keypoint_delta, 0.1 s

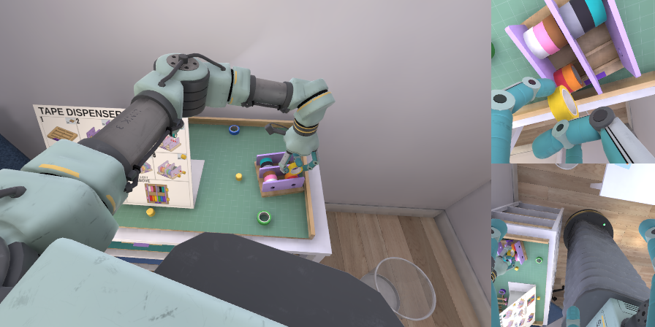R 413 139 110, 0 100 0, -42 0 -91, 142, tips 0 -82 147, 71 41 147, -71 41 147. L 146 565 419, 0 100 -1, -15 1 99, 44, tips 0 -29 102, 27 -15 147, -28 -14 147. Base. Head 19 53. Camera 682, 0 80 60, 100 0 0

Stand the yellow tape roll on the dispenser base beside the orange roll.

R500500501500500500500500500i500500500m500500500 L496516520501499498500500507t500500500i498500500m502500499 E501500
